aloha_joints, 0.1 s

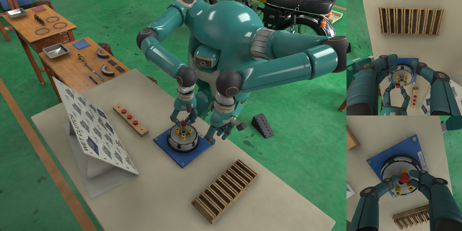R joints 103 8 -71 74 86 -92 -73, 404 158 107, 0 -1 -100, -93 36 0, 23, tips 0 -20 145, 12 19 147, -12 20 147. L joints 137 89 -123 110 -68 76 36, 427 348 205, -1 1 -100, 100 -1 -1, 27, tips 0 23 145, 12 -22 146, -12 -22 146. Torso joints 461. Base. Camera 882 630 848, -46 -52 -72, -76 65 1
[2.386, 1.557, -2.150, 1.913, -1.184, 1.332, 0.625, 0.22, 0.000, 0.023, 0.145, 0.012, -0.022, 0.146, -0.012, -0.022, 0.146, 1.802, 0.138, -1.240, 1.286, 1.500, -1.605, -1.269, 0.18, 0.000, -0.020, 0.145, 0.012, 0.019, 0.147, -0.012, 0.020, 0.147, 0.461, 0.000, 0.000, 0.000]

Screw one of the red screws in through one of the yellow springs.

[2.393, 1.561, -2.148, 1.915, -1.184, 1.337, 0.627, 0.22, 0.000, 0.024, 0.145, 0.012, -0.022, 0.146, -0.012, -0.021, 0.146, 1.821, 0.144, -1.258, 1.292, 1.515, -1.590, -1.788, 0.18, 0.000, -0.020, 0.145, 0.012, 0.019, 0.147, -0.012, 0.020, 0.147, 0.460, 0.000, 0.000, 0.000]
